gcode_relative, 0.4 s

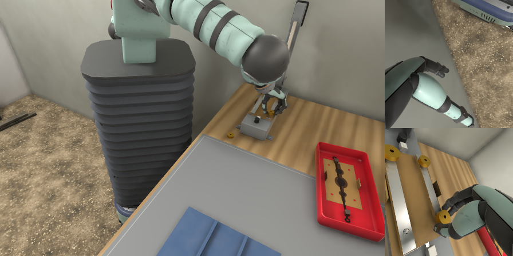R 421 -229 838, 0 -1 -100, 100 -7 0, 26, tips 14 20 104, 20 58 105, 5 58 105. L -103 383 500, -68 30 -67, -70 0 71, 81, tips 13 10 103, 18 -89 104, 3 -89 105. Base. Camera -2 -906 1366, 15 75 -64, 98 -17 3

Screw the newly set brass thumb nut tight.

T1 G91 G1 X-1.5 Y1.8 Z-1.1 A0.2 B0.1 C50.3 S26.9
T1 M100 (thumb) -1.4 0.0 0.8
T1 M100 (index) 0.0 1.2 0.0
T2 G91 G1 X-0.2 Y-0.4 Z0.3
